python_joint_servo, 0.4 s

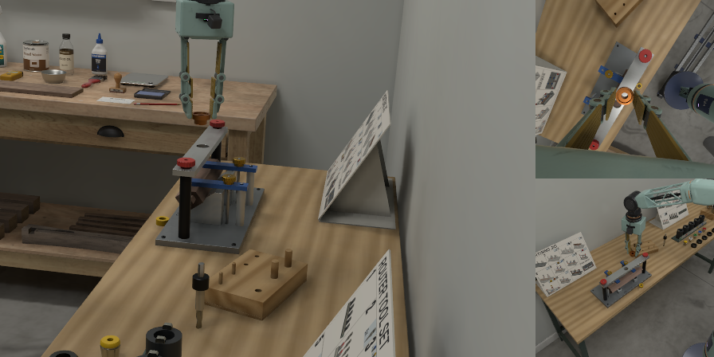R joints 9 22 91 -1 66 83, 759 -127 1140, 0 -2 -100, -100 3 0, 43. Torso joints 13. Camera 386 -1909 1558, 28 91 -30, 96 -27 6
arm.servo_j([0.165, 0.392, 1.589, -0.019, 1.159, 1.443])
arm.gripper.move(0.043)
torso.move(0.013)

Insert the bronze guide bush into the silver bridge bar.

arm.servo_j([0.087, 0.425, 1.604, -0.008, 1.110, 1.518])
arm.gripper.move(0.033)
